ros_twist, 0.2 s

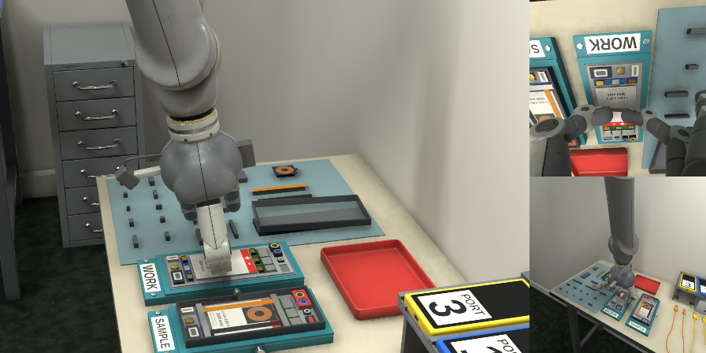R 471 -326 31, 16 -3 -99, 30 95 2, 11, tips 0 -19 158, 30 116 164, 0 15 160, -30 117 164. Base. Camera 130 -1182 590, 38 81 -44, 91 -42 1

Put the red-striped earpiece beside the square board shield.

twist: {linear: {x: -0.001, y: -0.002, z: -0.003}, angular: {x: -0.24, y: -0.68, z: 0.00}}
gripper: {position: 0.008}
thumb: {thumb_x: 0.000, thumb_y: 0.000, thumb_z: 0.000}
index: {index_x: 0.000, index_y: 0.000, index_z: 0.000}
middle: {middle_x: 0.000, middle_y: 0.000, middle_z: 0.000}
ring: {ring_x: 0.000, ring_y: 0.000, ring_z: 0.000}
cmd_vel: {linear: {x: 0.000, y: 0.000}, angular: {z: 0.00}}
